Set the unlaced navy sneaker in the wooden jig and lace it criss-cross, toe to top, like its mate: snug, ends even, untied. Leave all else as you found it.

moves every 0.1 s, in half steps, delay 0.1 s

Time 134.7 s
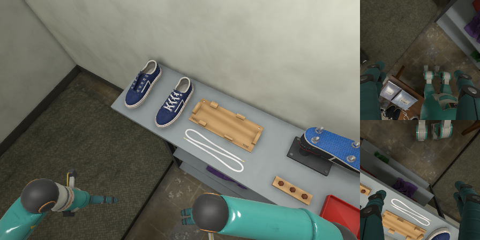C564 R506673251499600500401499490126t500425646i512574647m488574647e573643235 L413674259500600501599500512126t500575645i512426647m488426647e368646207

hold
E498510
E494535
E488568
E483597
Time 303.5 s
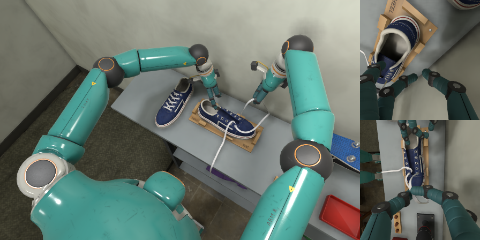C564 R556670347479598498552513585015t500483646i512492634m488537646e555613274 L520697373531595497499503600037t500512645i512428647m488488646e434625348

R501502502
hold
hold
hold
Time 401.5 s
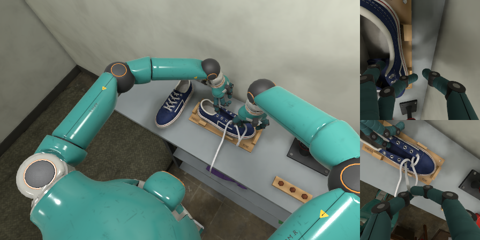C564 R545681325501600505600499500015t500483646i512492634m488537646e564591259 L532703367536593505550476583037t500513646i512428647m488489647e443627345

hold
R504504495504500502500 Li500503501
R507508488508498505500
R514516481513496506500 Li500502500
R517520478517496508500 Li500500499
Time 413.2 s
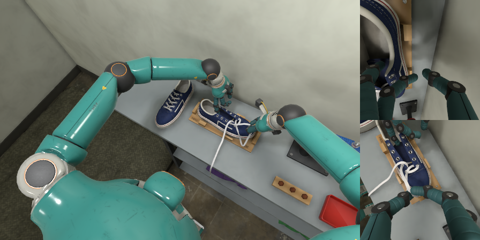C564 R555692330483593533586498552015t500483646i512492634m488537646e580608244 L532703367536593505550476583038t500513646i512427647m488489647e443627345

Li500502501
Li500503502
Li500504502
hold
Li500505501
Li500503501
Li500501500
R503506498499500503500
R506512494502500506500 Li500500499
R511518491504502510500 Li500499499
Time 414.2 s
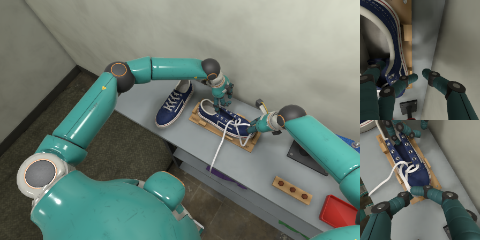C564 R555693329481593532586499552015t500483646i512492634m488537646e580608244 L532703367536593505550476583037t500513646i512427647m488489647e443627345

R513522487506504510500
R513526487505504508500
R511526488503504508500 Li500500501
R510528489502504506500 Li500502501
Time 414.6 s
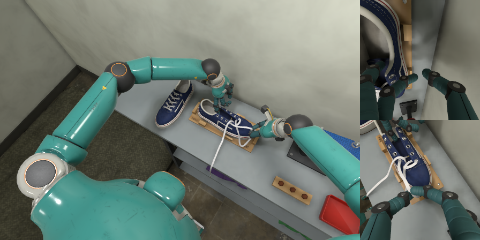C564 R558698326476590536587504549015t500483646i512492634m488537646e584614239 L532703367536593505550476583038t500513646i512427646m488489647e443627345

R508528490503504505500 Li500503502
R506522491502504503500
R505514492 Li500503502
R502508496 Li500503501
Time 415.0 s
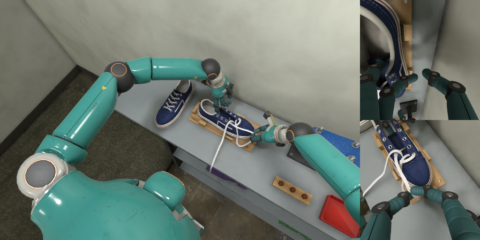C564 R559703324474589538588505547015t500483646i512492634m488537646e585617237 L532703367536593505551476583037t500513646i512428647m488489647e443627345

hold
Li500500499
Li500498499
Li500498498
hold
Li500499499
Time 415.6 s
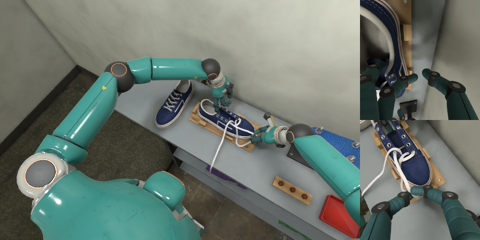C564 R559703324474589538588505547015t500483646i512492634m488537646e585618237 L532703367536593505550476583038t500513646i512427646m488489647e443627345

Li500500501
Li500503502
hold
Li500504502
R501500502
R504500507501492502500 Li500504502
R507500515504484500500e496510509
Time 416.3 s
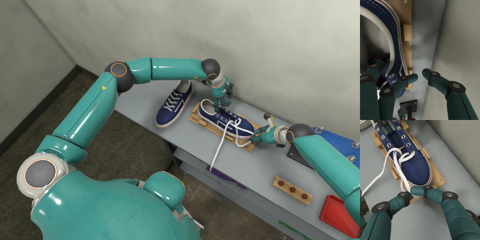C564 R560703325473589538587505549015t500483646i512492634m488537646e585618237 L532703367536593505550476583037t500513646i512427647m488489647e443627345

R512500523505474497500 Li500504501
R515496531507466496500 Li500502500
R513498532507464496500 Li500499499
R511498536508464497500 Li500498499
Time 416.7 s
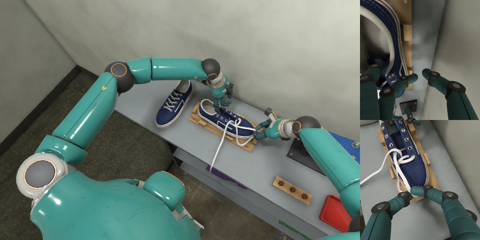C564 R562703331467588535574501568015t500483646i512492634m488537646e583624242 L532703367536593505550476583037t500513646i512429647m488489647e443627345

R509498537508464497500 Li500497498
R505498535508464497500 Li500497498
R504498528506470498500 Li500496499
R502498522503478498500 Li500498500
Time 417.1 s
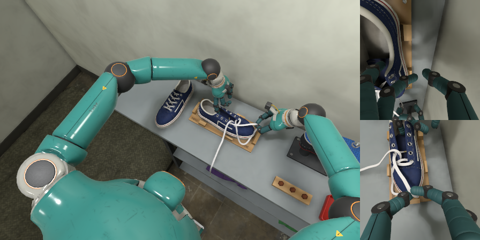C564 R564702338460587530554496584015t500483646i512492634m488537646e578630250 L532703367536593505550476583038t500513646i512426646m488489647e443627345

Li500502502
R500498504 Li500504502
R503500501500500500500 Li500506503
Li500508503
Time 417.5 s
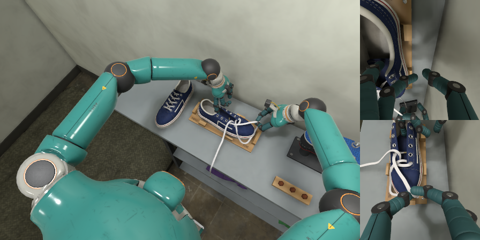C564 R564702339459587528550495586015t500483646i512492634m488537646e577631252 L532703367536593505550476583038t500513646i512426646m488489647e443627345

R500502500 Li500506502
Li500504501
Li500501500
Li500499499
Li500498499
Li500498498
hold
Li500498499
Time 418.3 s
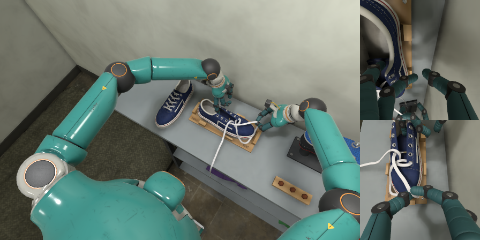C564 R564702339459587528550495586015t500483646i512492634m488537646e577631252 L532703367536593505550476583037t500513646i512427646m488489647e443627345

Li500499500
Li500503502
Li500503502
R499496498500502500500
R497492495499506498500 Li500503502
R494482490497512495500 Li500504502
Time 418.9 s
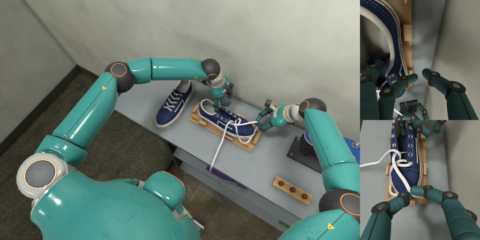C564 R564702339460587529551495586015t500483646i512492634m488537646e578630251 L532703367536593505550476583038t500513646i512427646m488489647e443627345

R488474484496520493500
R484468482496524493500e515446476 Li500505502
R481470481496524493500e510444482 Li500503501
R480470484493524493500 Li500501500
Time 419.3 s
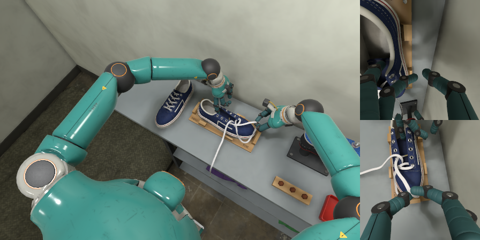C564 R561696335468589532563495578015t500483646i512492634m488537646e581620246 L532703367536593505551477583037t500513646i512428647m488489647e443627345

R476472489491524494500 Li500498498
R475474490492524495500 Li500497498
R475480490493524497500
R479490490496524500500 Li500499499
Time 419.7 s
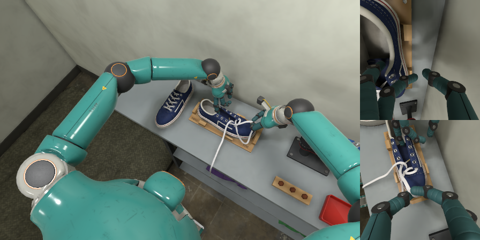C564 R556690333478592532576495565015t500483646i512492634m488537646e580610245 L532703367536593505550476583038t500513646i512426646m488489647e443627345

R485506491497522507500 Li500501500
R492514491499518510500 Li500503502
R494516494501512509500
R496510498500506504500
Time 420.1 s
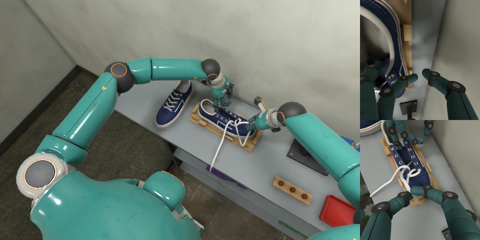C564 R553691331479592534585500553015t500483646i512492634m488537646e580610244 L532703367536593505550476583038t500513646i512426646m488489647e443627345

Li500505502
Li500506502
Li500507502
Li500506502
hold
Li500503501
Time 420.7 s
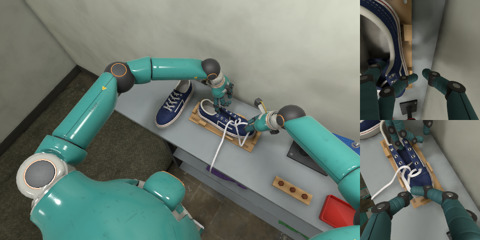C564 R553692331478591534585501552015t500483646i512492634m488537646e581611244 L532703367536593505550476583037t500513646i512429647m488489647e443627345

Li500501500
Li500500499
Li500498499
Li500497499
hold
Li500498500
R500500500501502502500 L500496500
R499500498500506504500 L500486500i500500501
R496502493502512506500 L502472499i500502501
R494504490501516509500 L504460495
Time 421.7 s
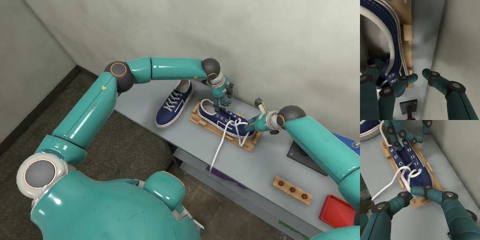C564 R552692331477591535587503549015t500483646i512492634m488537646e581611243 L532701367536593505550476583038t500513646i512426647m488489647e442625345

R495504489501516509500 L514458489501504497500i500501500
R496504490500514507500 L529464479501512497500
R497504495500508504500 L538478474502520499500
R499502498499504503500 L538488471503530498500
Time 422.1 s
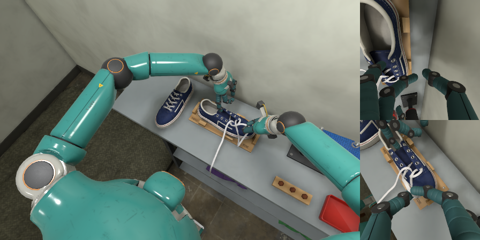C564 R551693329476589538592507540015t500483646i512492634m488537646e582610241 L537693364537593503555475580037t500513646i512428647m488489647e445622344

L534498471503532498500
L526506474503528498500
L522514479503520498500
L517526486502510499500
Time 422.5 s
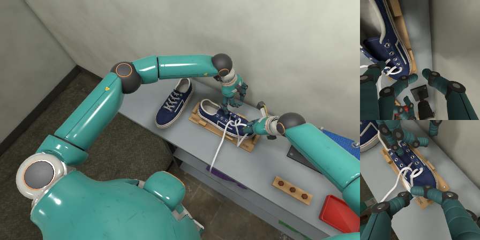C564 R551693329476589539592508539015t500483646i512492634m488537646e582610241 L543693358539592498570472566037t500513646i512428647m488489647e450625341

L513532491
L510532494
L511524495
L512518492
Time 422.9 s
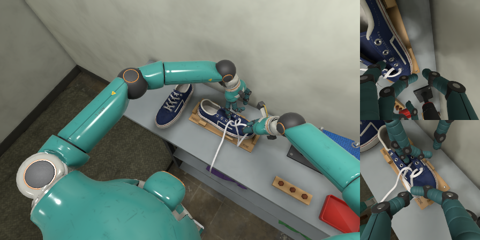C564 R551693329476589538592508539015t500483646i512492634m488537646e582610241 L546699356538592497572472564037t500513646i512428647m488489647e454629338

L513512491
L513510491
L513510494
L508512495
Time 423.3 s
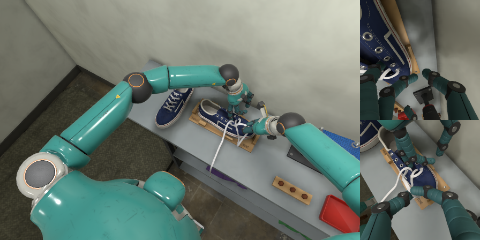C564 R551693329476589539592508539015t500483646i512492634m488537646e582610241 L549702354539592497572472564037t500513646i512428647m488489647e457631336

L503510498
L502508499
L502506499
hold
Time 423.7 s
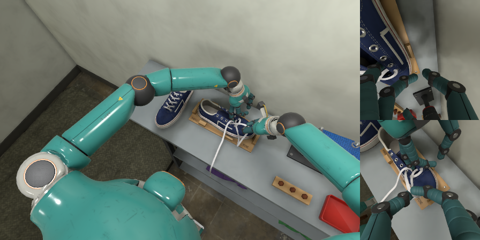C564 R551693329476589539592508539015t500483646i512492634m488537646e582610241 L550703354538592497572472564037t500513646i512427647m488489647e458632335

hold
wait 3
R500500500 L498502501
R498502501 L495502503
R497506502500502500500e499494506 L491500508
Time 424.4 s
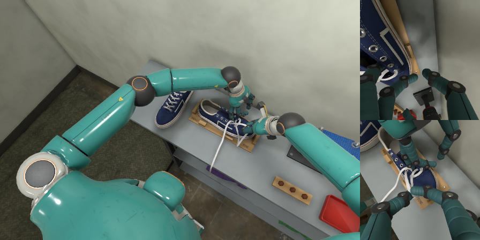C564 R551693329476589539592508539015t500483646i512492634m488537646e582611241 L550704354538592497572472564037t500513646i512428647m488489647e458632335

R497508502e497496507 L486498511
R496508500500502500500e498500504 L484496512
R497506502500502500500e498500504 L485494514
R496512500498502501500 L487498509
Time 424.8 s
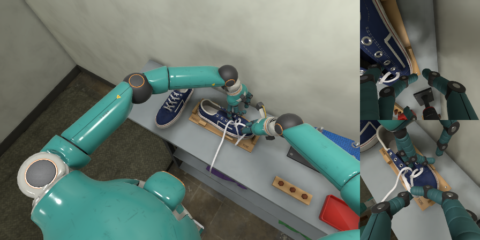C564 R550695329477589539592508537015t500483646i512492634m488537646e581610242 L547703356539592497572472564037t500513646i512428647m488489647e455631338

R495510503 L487498509
R498504504500502500500 L489494509
R497504502 L492498505i500499499
R498504501 Li500498499
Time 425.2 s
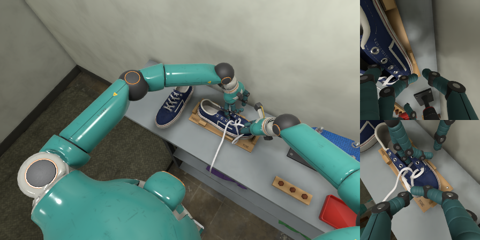C564 R550697329477589539593509536015t500483646i512492634m488537646e581611244 L544702358539592497572472564037t500513646i512428647m488489647e452631340

Li500498498
Li500497499
L500500500i500497499
Li500499500
Li500501501
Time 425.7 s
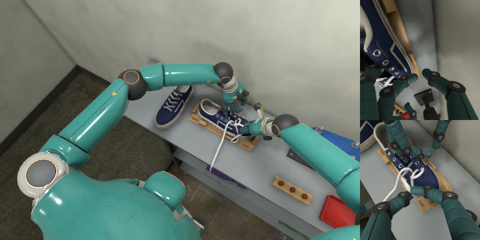C564 R549697330477589539593509536015t500483646i512492634m488537646e581611244 L544702358539592497572472564038t500513646i512426646m488489647e452631340

Li500503502
hold
Li500505502
Li500505502
Li500503501
Li500499499
R502498499 L502496499498502501500i500497498
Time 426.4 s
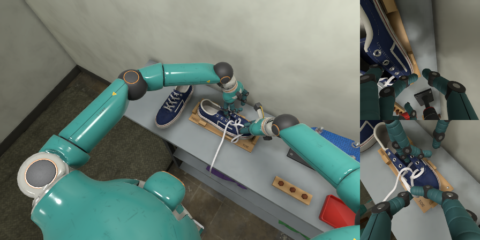C564 R549697330477589539593509536015t500483646i512492634m488537646e581611244 L544702358538592497572472564036t500513646i512430648m488489647e452631340

R502496499 L502492499497502502500
R503492498500498500500 L505490497495502503500i500496498
R504490500502496499500 L507490493495504503500i500498499
R504490500 L513494491i500499500
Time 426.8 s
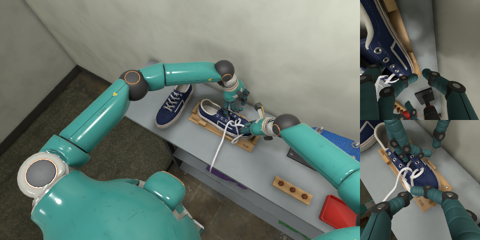C564 R550696329476589538593509537015t500483646i512492634m488537646e582611243 L545700357537593494573475564038t500513646i512427646m488489647e454631338

R503490498500496500500 L517502489498500501500i500501501
R503492498 L517508489
R504496500 L515510490
L512512492
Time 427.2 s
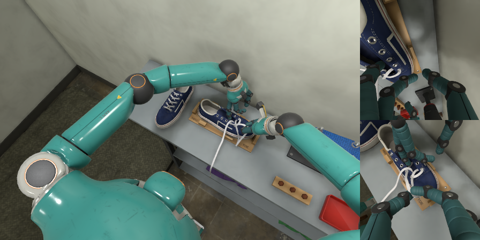C564 R551694329476589538592508539015t500483646i512492634m488537646e582610242 L548701355536593492574477563038t500513646i512427646m488489647e458631336

L510512494
L505512497
L502512499
L500512500
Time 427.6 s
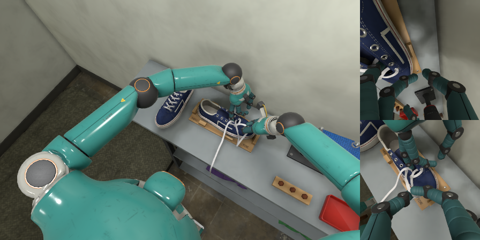C564 R551694329476589538592508539015t500483646i512492634m488537646e582610242 L550703354536593492574477563037t500513646i512427647m488489647e460634333

L500508500i500501500
hold
hold
L499502503
L496502505
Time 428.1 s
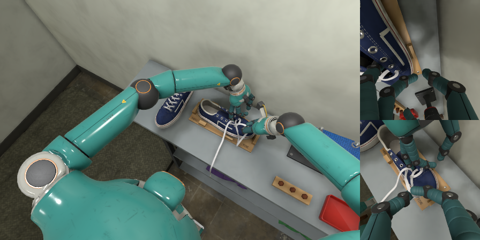C564 R551694329476589538592508539015t500483646i512492634m488537646e582610242 L550705354536593492574477563037t500513646i512428647m488489647e461634333

R497502499500502500500 L492500510
R497504499500504500500 L489498512
R496506500 L488498510
R497508502500502500500 L487498509i500501501
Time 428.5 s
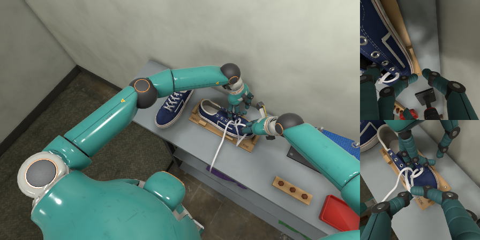C564 R551694329476589539593508537015t500483646i512492634m488537646e582610242 L548704356536593492574477564037t500513646i512428647m488489647e458634335

R497508502 L488498510
R498508501500502500500 L489496509
R498506501 L489498509i500499500
R497506502 L491500508i500498499
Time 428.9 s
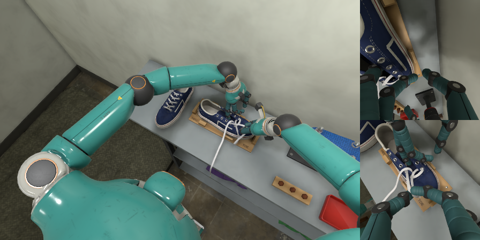C564 R550696329477589539593508536015t500483646i512492634m488537646e581611243 L546704357536593492573477564037t500513646i512429648m488489647e456633337

L493502507i500496498
Li500497498
hold
Li500496498
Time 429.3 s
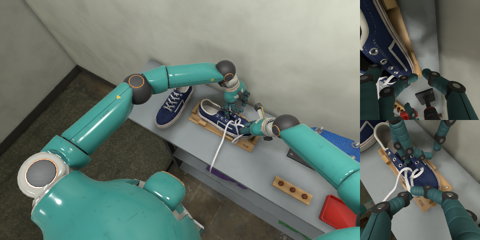C564 R550697329477589539593508536015t500483646i512492634m488537646e581611243 L545703358536593492573477564037t500513646i512429647m488489647e455633337

Li500495498
Li500494498
Li500495499
Li500497499
Li500497499
Li500496499
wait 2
R498502501498502501500 L493504504i500494498
R495504503497502499500 L489502505i500494497
R494506506495502496500 L482502509i500496498
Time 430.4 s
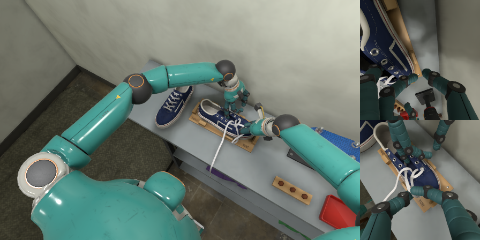C564 R549697329477590538593509535015t500483646i512492634m488537646e581611244 L544703358536593492573477564038t500513646i512427647m488489647e454633338

R493506507496502493500 L481500507i500498498
R491508508496500493500 L484498508i500499499
R490510506494500494500 L485498510
R491510508494502494500 L485500510i500498499
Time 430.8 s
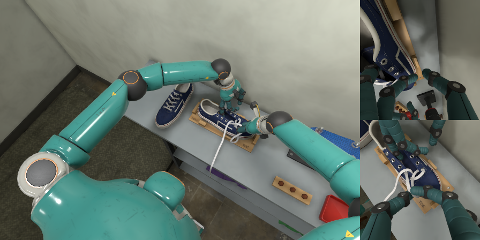C564 R548699331481592535594506534015t500483646i512492634m488537646e578610248 L540703360536593493574477563039t500513646i512424645m488489647e451632341

R489512509493502493500 L485500510
R489512509492502491500 L484500508i500498499
R489512509492502491500 L484500508
R491508508494502494500 L487500509i500499499
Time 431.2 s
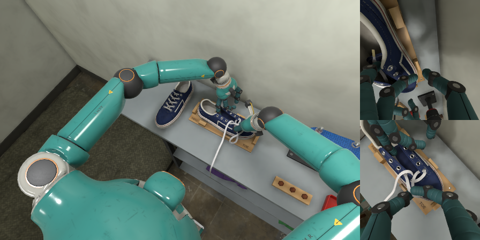C564 R545701333487595530595502532015t500483646i512492634m488537646e574610254 L537703362536593493574476563040t500513646i512422644m488489647e447631342

R494506506495502496500 L492500505i500499499
hold
R498502501
hold
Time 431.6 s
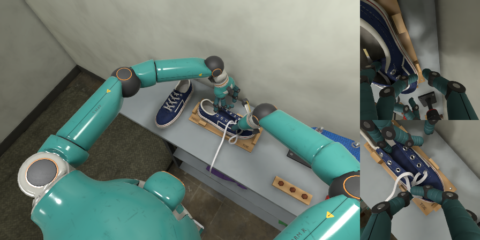C564 R545702334489595528595501532015t500483646i512492634m488537646e573610257 L536703363536593493574477563040t500513646i512422643m488489647e446631343

hold
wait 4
L500498500
Re497494502 L501496502
R502500496499506503500 L500496504501496497500
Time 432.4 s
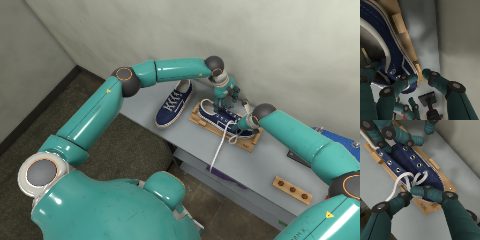C564 R545702334489595528595501532015t500483646i512492634m488537646e573610257 L536702363536593493574477563040t500513646i512421643m488489647e446631343

R502498492498512504500 L499498506501492497500
R501500483496520505500 L495500508501490497500
R500498478494526506500 L495500508502490496500i500499499
R501498476495528508500 L497500507502490496500
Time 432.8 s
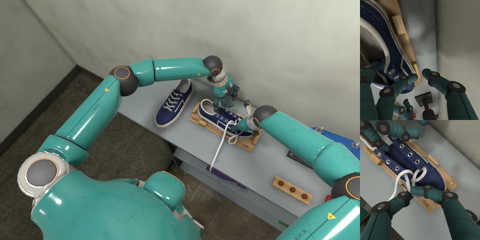C564 R545702331489596527598506518015t500483646i512492634m488537646e573608255 L535702364539592496569474568041t500513646i512421643m488489647e444630344

R500500474498528508500 L498500504503492498500i500498499e495488503
R498500475499528510500 L499500503502496499500i500499499
R498500478499526510500 Li500499499
R497504476499522510500
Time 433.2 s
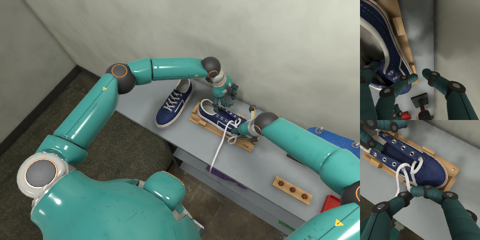C564 R545702325488595529599513497015t500483646i512492634m488537646e575606252 L535702365540592498566473570041t500513646i512420641m488489647e443629345

R495504477501520509500e506488487 Li500499499
R497504476502520506500 Li500498499
R495504477502518506500
R495504482502514506500 Li500499499
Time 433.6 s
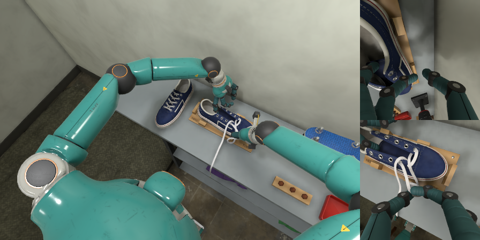C564 R543703320487594531597518483015t500483646i512492634m488537646e577603249 L535702365540592498566473570042t500513646i512418641m488489647e443629345

R499504487500510504500
R498502494
hold
hold
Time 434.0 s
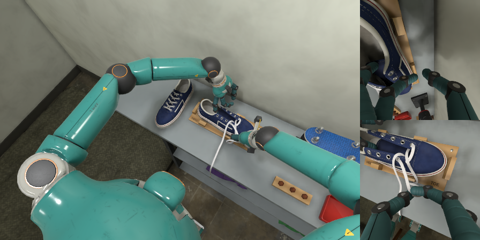C564 R543703319487594532596520479015t500483646i512492634m488537646e577603247 L535702365540592498566473570042t500513646i512418640m488489647e443629345

R500500500
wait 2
R502498496 L499496498
R505496492500498500500 L497492499500498500500
R508494486501496497500 L495486503499490503500
R509494480501496497500 L493484507498484504500
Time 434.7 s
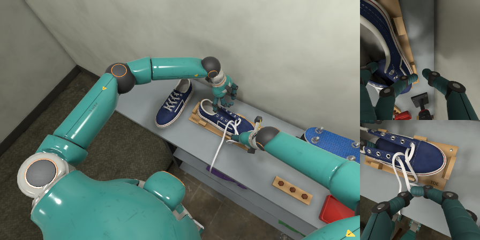C564 R544702318487594532596520480015t500483646i512492634m488537646e578602246 L535701365540592499565473571042t500513646i512418640m488489647e442627345

R510494479500494500500 L491484508498476504500
R511494481500494500500 L490488511498474504500
R511496481501494497500 L494490509499480503500
R513498483501492497500 L496496505499488503500i500499499
